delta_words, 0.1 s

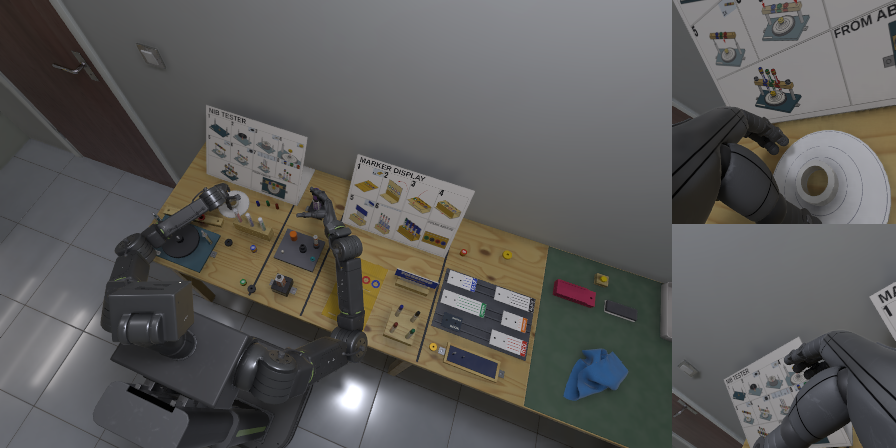R -91 1043 588, -91 12 39, 39 2 92, 81, tips 13 -10 103, 18 89 104, 3 90 105, -11 90 102, -24 88 86. L -425 1331 767, 8 100 2, 28 0 -96, 69, tips 13 1 105, 20 -80 106, 5 -79 105, -8 -34 55, -18 -33 50. Base. Camera 1382, 0 90 44, 100 0 0

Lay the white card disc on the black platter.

R right 0 L right 5 down 19 away 2 tipaway 0 close 6t500497500i500503500m500505500r500500500l500500499 B500500500
